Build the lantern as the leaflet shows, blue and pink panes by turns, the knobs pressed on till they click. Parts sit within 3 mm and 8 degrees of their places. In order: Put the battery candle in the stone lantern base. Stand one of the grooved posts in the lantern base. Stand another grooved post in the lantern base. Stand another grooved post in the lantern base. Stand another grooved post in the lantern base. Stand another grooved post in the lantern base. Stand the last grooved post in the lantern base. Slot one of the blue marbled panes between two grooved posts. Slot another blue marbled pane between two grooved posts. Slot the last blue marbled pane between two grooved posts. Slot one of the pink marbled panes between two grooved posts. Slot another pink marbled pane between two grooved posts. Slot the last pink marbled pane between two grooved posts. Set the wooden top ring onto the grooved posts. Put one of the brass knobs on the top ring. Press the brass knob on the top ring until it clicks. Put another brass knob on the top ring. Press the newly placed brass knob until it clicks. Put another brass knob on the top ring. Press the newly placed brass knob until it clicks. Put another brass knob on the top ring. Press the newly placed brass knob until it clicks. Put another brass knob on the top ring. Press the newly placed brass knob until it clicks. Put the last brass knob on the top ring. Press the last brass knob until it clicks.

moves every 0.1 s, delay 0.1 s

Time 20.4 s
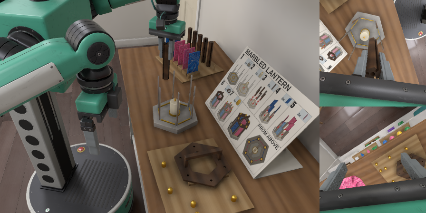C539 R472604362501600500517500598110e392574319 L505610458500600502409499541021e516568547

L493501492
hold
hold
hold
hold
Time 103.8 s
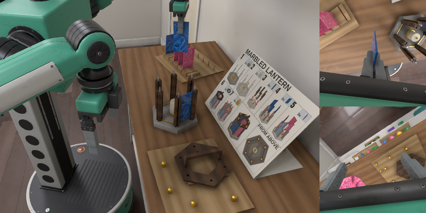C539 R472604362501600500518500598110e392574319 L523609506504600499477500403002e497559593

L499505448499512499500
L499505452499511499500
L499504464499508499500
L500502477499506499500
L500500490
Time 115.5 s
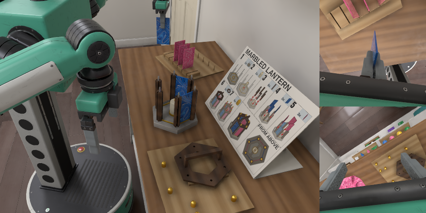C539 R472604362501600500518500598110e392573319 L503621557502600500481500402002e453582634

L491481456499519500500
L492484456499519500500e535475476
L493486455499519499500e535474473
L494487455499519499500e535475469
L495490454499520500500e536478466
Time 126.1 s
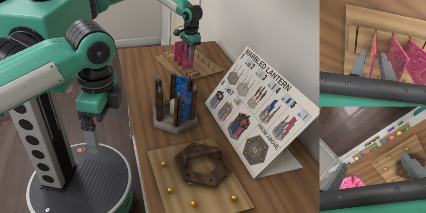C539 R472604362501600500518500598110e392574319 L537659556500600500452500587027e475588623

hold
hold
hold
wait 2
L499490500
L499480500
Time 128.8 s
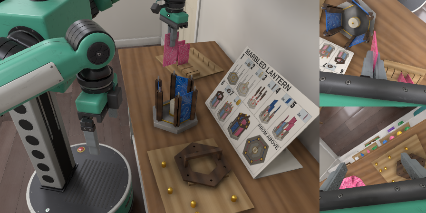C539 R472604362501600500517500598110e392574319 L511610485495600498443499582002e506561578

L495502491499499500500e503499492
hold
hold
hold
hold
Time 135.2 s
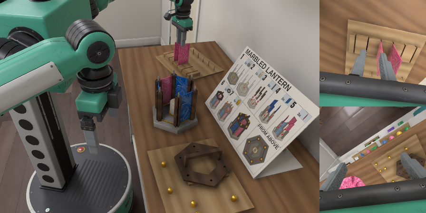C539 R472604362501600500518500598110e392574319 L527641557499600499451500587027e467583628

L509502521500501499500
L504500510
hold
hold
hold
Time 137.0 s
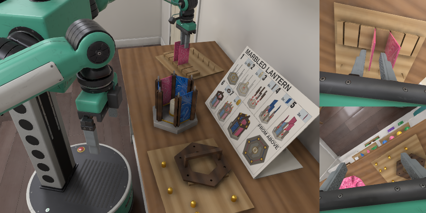C539 R472604362501600500518500598110e392574319 L532653566500600499452500588027e465587629

L499515501
L499509500e503497498
L499504500e502497499
hold
hold
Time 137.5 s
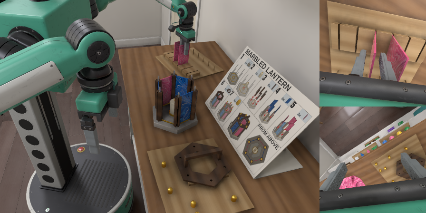C539 R472604362501600500517500598110e392574319 L532659566500600499452501588027e465587629

L499499500500500500473
hold
hold
hold
hold
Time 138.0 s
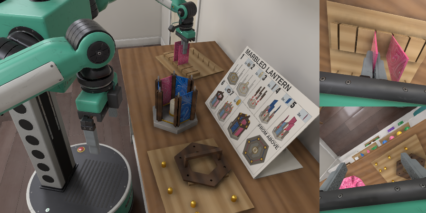C539 R472604362501600500517500598110e392574319 L532659566500600500452500588002e465587629

hold
L500491500
L499480499
L499467496500502500500
L498460490500504500500
L495460477500507500500
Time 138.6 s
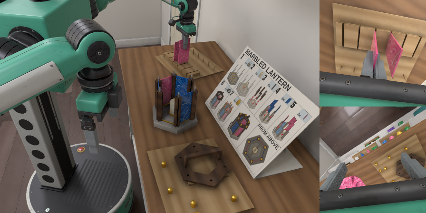C539 R472604362501600500518500598110e392574319 L532650565500600500453500589002e465586629

L492464465500510501500
L492466459500511501500
L492467457499511501500e526482481
L491467457499510501500e526480479
L491467458499510501500e526480477
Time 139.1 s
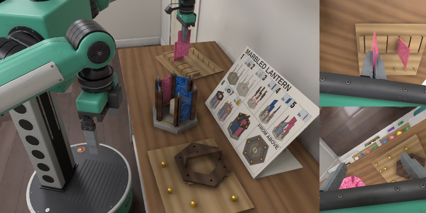C539 R472604362501600500517500598110e392574319 L528629544499600499472500596002e477577621

L491468458500511501500
L491469457500511501500
L491472455499511501500
L491475454499511501500
L490478452499511500500e526480462
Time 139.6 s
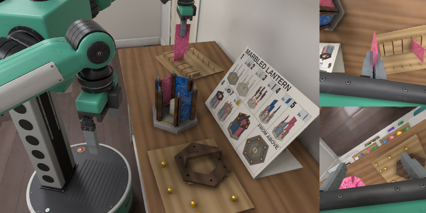C539 R472604362501600500518500598110e392574319 L524614520497600500492500600002e491568606

L490481451500511500500e525480460
L489485450500512501500e525485458
L489489449499512501500e523487456
L490493449499511501500
L490496449499511500500
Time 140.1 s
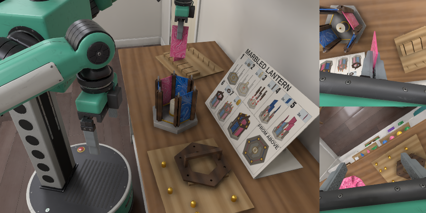C539 R472604362501600500518500598110e392574319 L520607496496600501511500599002e501560588

L489500448500511500500
L489503448500511501500e517497449
L490505449500511501500e514498449
L490507451499510500500e511501450
L490508453499510500500e508502452
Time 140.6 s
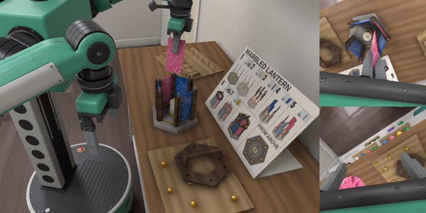C539 R472604362501600500518500598110e392574319 L515609468494600502530499595002e511558562

L491507457499509500500e506504455
L493505468500507500500
L495503479500505500500
L497501491
hold
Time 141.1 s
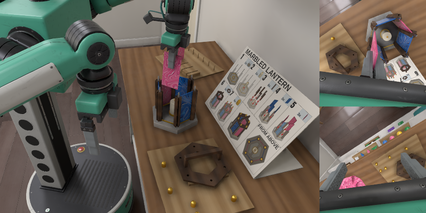C539 R472604362501600500517499598110e392574319 L512612450494600503542500591002e513559542

L499499502499500500500
hold
L499500501
L498506501
L497512502
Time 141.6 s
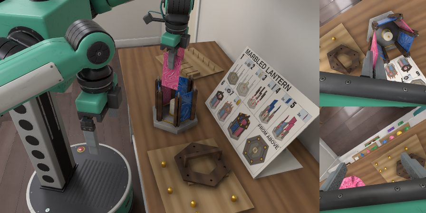C539 R472604362501600500518499598110e392574319 L512613450494600502543500591002e514560541

L497515502
L499513502
L500509501
L500506501
L500504500
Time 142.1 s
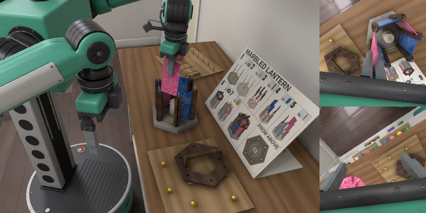C539 R472604362501600500518500598110e392574319 L511619450494600502543500591002e515563541

L501504500
L501504500
L500505501
hold
L499505501
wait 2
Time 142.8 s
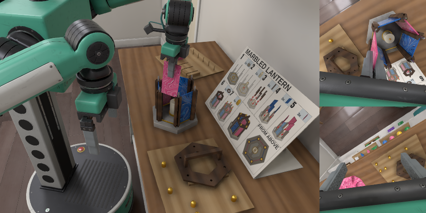C539 R472604362501600500518500598110e392573319 L512620449493600503542500591002e515564540

L499498501
L499491501
L500484501
L499482502
L498488502e498493499
Le499496498
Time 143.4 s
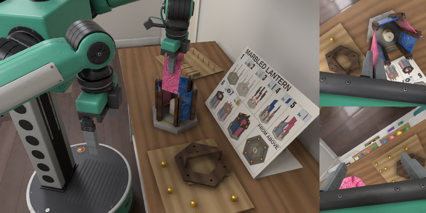C539 R472604362501600500518499598110e392574319 L512615449494600502542500591002e514562541

hold
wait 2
L499499501
L499499502
hold
hold
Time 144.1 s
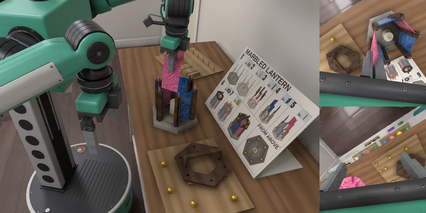C539 R472604362501600500518500598110e392573319 L512614450494600502543500591002e514560541

hold
L498503502
L497507503
L497509503
L498508502
L500507502
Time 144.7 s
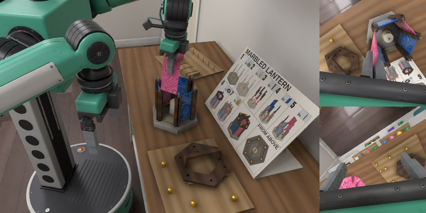C539 R472604362501600500518499598110e392573319 L511618450494600502543500591002e514562542

L501505501
L501504500
L500504500
L500504501
L500504501
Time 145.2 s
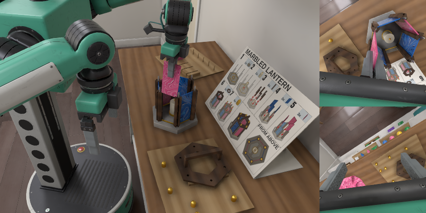C539 R472604362501600500518499598110e392573319 L512621450494600502543500591002e515564541

hold
L499501501
hold
hold
L497502502499500497500
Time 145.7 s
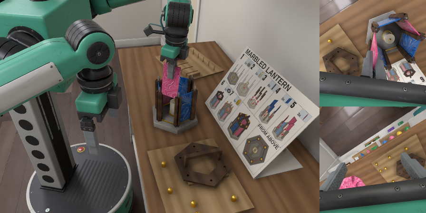C539 R472604362501600500518499598110e392573319 L512622450494600503543500591002e515564541

L494506503498500495500
L495512504498500495500
L496517503
L498527502499500499500e503512499
L499536501e504517498
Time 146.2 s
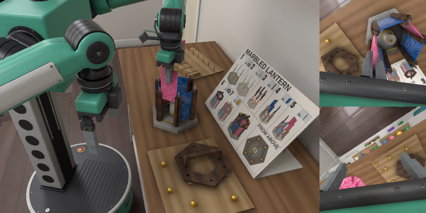C539 R472604362501600500518500598110e392573319 L510628451500600500542500591002e515566543

L499541501e504520495
L499540501
L499534501
L498527501
L499518502
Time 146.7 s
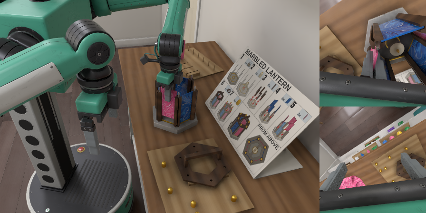C539 R472604362501600500518499598110e392574319 L510650451500600500542500591002e517577541

L499511501500500500511
L499505501
hold
hold
hold
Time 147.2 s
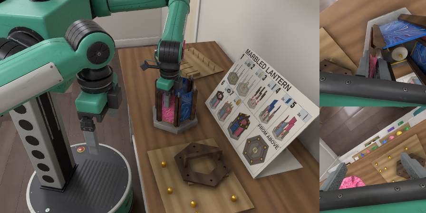C539 R472604362501600500518499598110e392574319 L510653451500600500542500591013e518578541

hold
L499490501
L499479501
L499466502500499500500
L500457505500497500514
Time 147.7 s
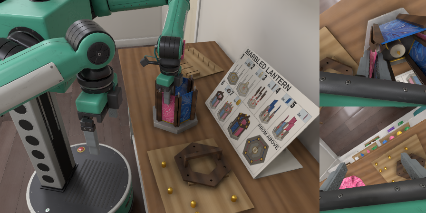C539 R472604362501600500518499598110e392574319 L510645451500600500542500591013e517575542

L502459519500493500500
L504467534500489500500e494481534
L506480547500488500500e493488545
L507490553500489500500e491494551
L507495555500489500500e488499553
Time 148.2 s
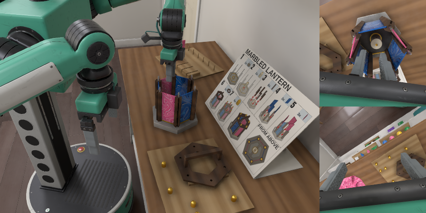C539 R472604362501600500517500598110e392573319 L513631469500600500526500597027e513566561

L507495555500489500500e485501553
L506496555501489500500e482501553
L506498556501489500500e480504550
L506499556500489500500e476505550
L507500556500489500500
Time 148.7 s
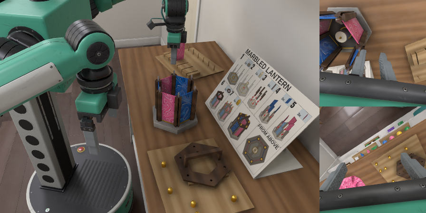C539 R472604362501600501518499598110e392574319 L516630495500600500507500600027e506567584

L507501555501489500500
L507503555501489501500
L507504555500489501500
L506506555500489500500e465511540
L506507554501489499500e465511536
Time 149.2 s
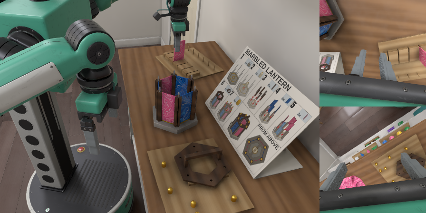C539 R472604362501600500518499598110e392574319 L520632526500600499485501599027e485574613

L507508554501489500500e466512531
L507509554501489500500
L507510554500489500500
L506511554500490500500
L506512553501490500500
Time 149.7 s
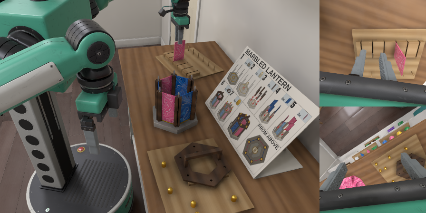C539 R472604362501600500518499598110e392574319 L523637552500600499468501595027e470580626

L506511550501490500500
L506510546501490500500
L504507535500493500500
L502505523500495499500
L501502511
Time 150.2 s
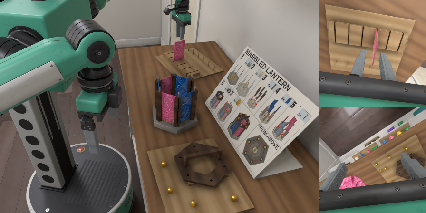C539 R472604362501600500518500598110e392574319 L526642575499600499453500588027e455586633

hold
L499499500
hold
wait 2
L499499499
hold
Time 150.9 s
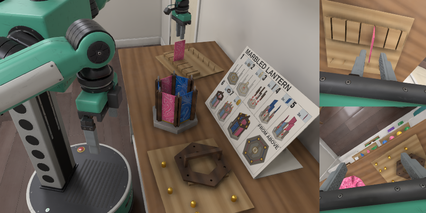C539 R472604362501600500517500598110e392574319 L526643577500600500452500588027e453587634

hold
hold
L499505500
L499513500
L499522500
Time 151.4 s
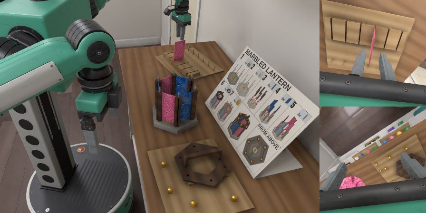C539 R472604362501600500518500598110e392574319 L526645576500600500452500588027e454587634

L499528500
L499528500e504500498
L499523500500500500500
L499515500
L499510500
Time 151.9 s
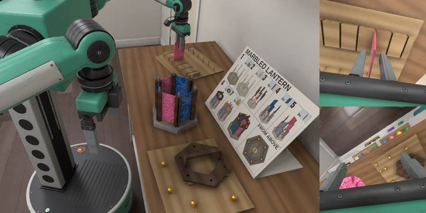C539 R472604362501600500518500598110e392573319 L526658576500600500452500588027e455588634

hold
hold
L499499500
L499499500500500500473
hold
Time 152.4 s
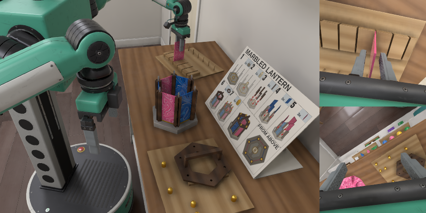C539 R472604362501600500518500598110e392573319 L526659576500600500452500588015e455588634

hold
hold
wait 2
L500491500
L500481499
L499468495500497500500
